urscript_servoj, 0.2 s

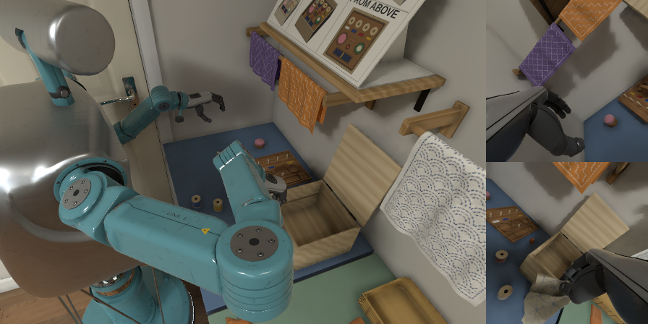R joints 125 64 -122 138 56 -75 91, 433 -261 206, -5 0 -100, 98 -21 -5, 0, tips 16 46 121, 21 57 125, 4 54 123. L joints 17 22 -10 130 4 -67 22, 541 231 192, 53 -2 -85, -85 3 -53, 52, tips 16 -13 124, 21 -80 125, 4 -81 126. Torso joints 277. Base. Camera 105 -642 807, 41 63 -67, 84 -54 2
servoj([2.1788, 1.1152, -2.1219, 2.4059, 0.9852, -1.3112, 1.5965]) # right
rq_move(255) # right
set_thumb([0.016, 0.046, 0.121]) # right
set_index([0.021, 0.057, 0.125]) # right
set_middle([0.004, 0.054, 0.123]) # right
servoj([0.2980, 0.3803, -0.1742, 2.2687, 0.0640, -1.1624, 0.3791]) # left
rq_move(116) # left
set_thumb([0.016, -0.013, 0.124]) # left
set_index([0.021, -0.080, 0.125]) # left
set_middle([0.004, -0.081, 0.126]) # left
set_torso([0.277])
set_base([0.000, 0.000, 0.0000])

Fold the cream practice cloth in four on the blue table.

servoj([2.1788, 1.1166, -2.1221, 2.4030, 0.9855, -1.3098, 1.5932]) # right
set_thumb([0.020, 0.073, 0.105]) # right
set_index([0.020, 0.034, 0.113]) # right
set_middle([0.004, 0.046, 0.119]) # right
rq_move(117) # left
set_index([0.021, -0.081, 0.125]) # left
set_middle([0.004, -0.081, 0.125]) # left
set_base([0.000, 0.000, 0.0002])
